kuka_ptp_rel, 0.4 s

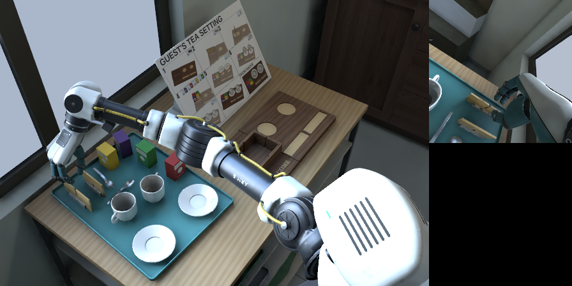R joints 41 78 52 94 -86 -57, 405 -710 109, 0 1 -100, 93 37 1, 18, tips 15 30 125, 24 63 126, 6 63 126, -10 40 67, -22 39 60. Torso joints 178. Base. Camera 451 171 1061, -33 -61 -72, -87 48 -1

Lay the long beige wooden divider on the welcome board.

PTP_REL {A1 0.51, A2 -0.58, A3 -1.06, A4 -0.92, A5 0.17, A6 -0.30}
GRIP(15.7)
SET_thumb({thumb_x 0.0, thumb_y 2.4, thumb_z 0.0})
SET_index({index_x 0.0, index_y -0.7, index_z 0.0})
SET_middle({middle_x 0.0, middle_y 0.3, middle_z -0.1})
SET_ring({ring_x 0.0, ring_y -0.1, ring_z -1.3})
